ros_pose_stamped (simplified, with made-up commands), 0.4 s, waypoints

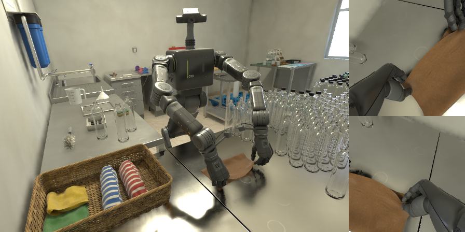R 594 -198 32, -39 29 -87, 92 4 -40, 0, tips 15 39 124, 21 54 125, 4 55 125, -12 54 121, -27 56 110. L 574 28 32, -39 7 -92, -91 16 39, 4, tips 15 -37 125, 21 -56 125, 4 -56 125, -13 -56 122, -28 -57 110. Base. Camera 1111 -640 604, -84 38 -38, 43 90 -4
right_pose: {position: {x: 0.5940, y: -0.1982, z: 0.0320}, orientation: {x: -0.693, y: -0.675, z: 0.037, w: 0.249}}
right_gripper: {position: 0.0002}
right_thumb: {thumb_x: 0.0149, thumb_y: 0.0393, thumb_z: 0.1240}
right_index: {index_x: 0.0207, index_y: 0.0543, index_z: 0.1253}
right_middle: {middle_x: 0.0041, middle_y: 0.0548, middle_z: 0.1249}
right_ring: {ring_x: -0.0124, ring_y: 0.0543, ring_z: 0.1212}
right_little: {little_x: -0.0274, little_y: 0.0564, little_z: 0.1095}
left_pose: {position: {x: 0.5739, y: 0.0281, z: 0.0323}, orientation: {x: 0.631, y: -0.750, z: -0.154, w: 0.130}}
left_gripper: {position: 0.0041}
left_thumb: {thumb_x: 0.0146, thumb_y: -0.0372, thumb_z: 0.1246}
left_index: {index_x: 0.0208, index_y: -0.0561, index_z: 0.1249}
left_middle: {middle_x: 0.0044, middle_y: -0.0565, middle_z: 0.1251}
left_ring: {ring_x: -0.0129, ring_y: -0.0563, ring_z: 0.1218}
left_little: {little_x: -0.0277, little_y: -0.0569, little_z: 0.1095}
base: {forward: 0.0000, left: 0.0000, turn_left: 0.000}

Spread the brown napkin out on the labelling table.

right_pose: {position: {x: 0.6042, y: -0.2020, z: 0.0338}, orientation: {x: -0.694, y: -0.673, z: 0.043, w: 0.251}}
right_gripper: {position: 0.0177}
right_thumb: {thumb_x: 0.0148, thumb_y: 0.0301, thumb_z: 0.1247}
right_index: {index_x: 0.0213, index_y: 0.0626, index_z: 0.1248}
right_middle: {middle_x: 0.0044, middle_y: 0.0629, middle_z: 0.1248}
right_ring: {ring_x: -0.0124, ring_y: 0.0641, ring_z: 0.1213}
right_little: {little_x: -0.0279, little_y: 0.0657, little_z: 0.1095}
left_pose: {position: {x: 0.5819, y: 0.0301, z: 0.0347}, orientation: {x: 0.629, y: -0.749, z: -0.160, w: 0.136}}
left_gripper: {position: 0.0176}
left_thumb: {thumb_x: 0.0145, thumb_y: -0.0299, thumb_z: 0.1246}
left_index: {index_x: 0.0214, index_y: -0.0636, index_z: 0.1249}
left_middle: {middle_x: 0.0039, middle_y: -0.0628, middle_z: 0.1252}
left_ring: {ring_x: -0.0129, ring_y: -0.0637, ring_z: 0.1216}
left_little: {little_x: -0.0278, little_y: -0.0648, little_z: 0.1095}
base: {forward: -0.0001, left: 0.0000, turn_left: 0.000}
